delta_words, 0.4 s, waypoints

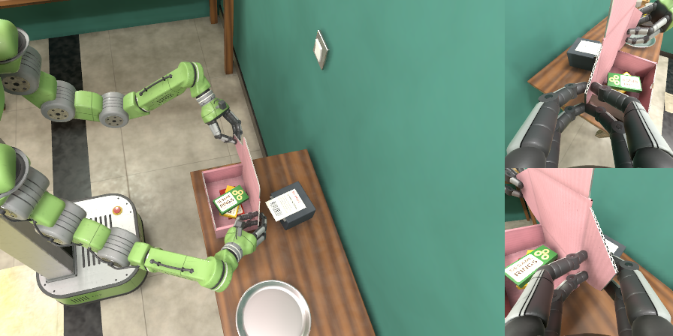R 77 1185 463, 48 41 77, 88 -23 -42, 0, tips 18 -8 145, 18 7 146, -18 7 146, -18 -8 146. L -4 1161 739, 57 57 -59, -72 0 -69, 0, tips 18 8 146, 18 -7 146, -18 -10 145, -18 -1 144. Base. Camera 2104, 4 88 48, 100 -5 0

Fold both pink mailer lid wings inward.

R left 17 up 1 away 7 tipaway 4 cw 19 tipleft 9 open 1t500513494i500479490m500480489r500522489 L left 24 near 29 ccw 14t500485492i500521488m500520490r500484490 B500500500
